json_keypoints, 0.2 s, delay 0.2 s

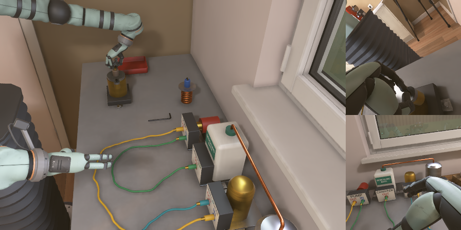R 383 -241 245, 36 70 -61, 89 -45 2, 81, tips 13 -10 103, 18 89 104, 3 90 105. L 462 390 114, 0 1 -100, 88 47 0, 0, tips 16 -31 90, 16 -48 92, 6 -37 54. Base. Camera 473 -740 751, 16 76 -63, 98 -21 1
{"right": {"points": [339.3, -325.3, 318.6, 337.8, -218.7, 243.9, 427.8, -263.6, 245.8], "thumb": [12.6, -10.3, 103.3], "index": [17.8, 89.0, 104.3], "middle": [3.4, 89.6, 105.3]}, "left": {"points": [462.3, 389.7, 234.4, 470.6, 395.1, 114.4, 452.9, 385.6, 114.4], "thumb": [15.5, -31.3, 89.9], "index": [16.0, -48.0, 92.2], "middle": [5.6, -36.8, 54.1]}, "base": [0.0, 0.0, 0.000]}

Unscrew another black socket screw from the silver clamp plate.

{"right": {"points": [339.0, -324.3, 319.0, 337.5, -217.9, 244.2, 427.5, -262.8, 246.1]}, "left": {"points": [463.1, 393.4, 233.9, 464.1, 403.3, 113.9, 461.6, 383.5, 113.9], "thumb": [16.3, -43.4, 82.2], "index": [18.2, -34.0, 82.7], "middle": [5.6, -37.8, 52.4]}, "base": [0.0, 0.1, 0.000]}
